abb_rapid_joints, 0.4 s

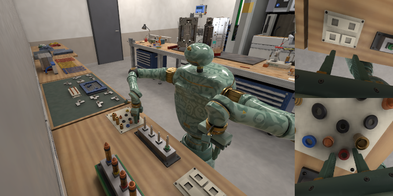R joints 99 58 -100 124 111 -97 145, 417 -242 15, 1 0 -100, -76 -65 -1, 41. L joints 126 69 -94 114 153 -130 94, 424 339 209, 0 -1 -100, 1 -100 1, 40. Torso joints 263. Base. Camera 865 565 700, -49 -73 -48, -82 57 -2
T_ROB_R: MoveAbsJ [98.9,58.1,-100.3,124.0,111.3,-96.6,145.4], vmax, fine, tool0;
T_ROB_R: g_MoveTo 40.8;
T_ROB_L: MoveAbsJ [125.8,69.4,-94.3,114.4,153.4,-129.8,93.9], vmax, fine, tool0;
T_ROB_L: g_MoveTo 40.3;
Set_torso [263.4];
Set_base [0.0,0.0,0.0];

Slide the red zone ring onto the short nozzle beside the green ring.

T_ROB_R: MoveAbsJ [98.7,58.4,-100.1,124.1,111.4,-96.2,145.0], vmax, fine, tool0;
T_ROB_R: g_MoveTo 0.8;
Set_base [0.1,0.0,0.0];
